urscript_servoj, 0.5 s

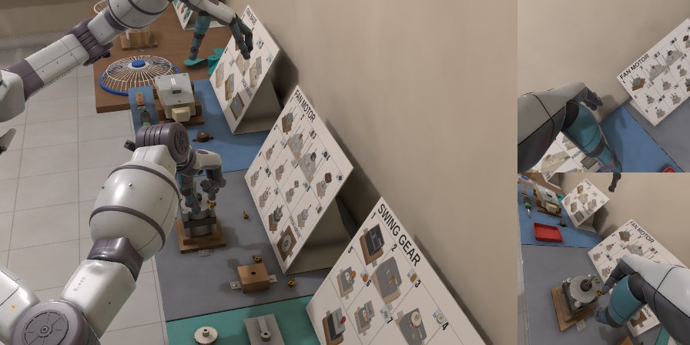R joints 115 46 -67 122 76 -70 24, 662 -25 140, 4 4 -100, 63 77 6, 20, tips 21 30 153, 22 86 155, 9 55 92. L joints 119 66 -47 108 75 -97 34, 709 398 321, 0 0 -100, -100 0 0, 119, tips 22 14 152, 30 -130 154, 6 -130 154. Torso joints 290. Camera 737 -1275 1004, 3 84 -54, 100 -5 -2
servoj([2.0158, 0.8092, -1.1746, 2.1261, 1.3217, -1.2163, 0.4240]) # right
rq_move(212) # right
set_thumb([0.021, 0.030, 0.153]) # right
set_index([0.022, 0.086, 0.155]) # right
set_middle([0.009, 0.055, 0.092]) # right
servoj([2.0807, 1.1543, -0.8147, 1.8827, 1.3143, -1.6944, 0.6016]) # left
rq_move(0) # left
set_thumb([0.022, 0.014, 0.152]) # left
set_index([0.030, -0.130, 0.154]) # left
set_middle([0.006, -0.130, 0.154]) # left
set_torso([0.290])

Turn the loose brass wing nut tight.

servoj([1.9890, 0.8278, -1.1889, 2.1685, 1.2908, -1.2016, 0.4495]) # right
set_middle([0.009, 0.054, 0.092]) # right
servoj([2.0777, 1.1559, -0.8156, 1.8840, 1.3136, -1.6920, 0.6015]) # left
set_torso([0.291])
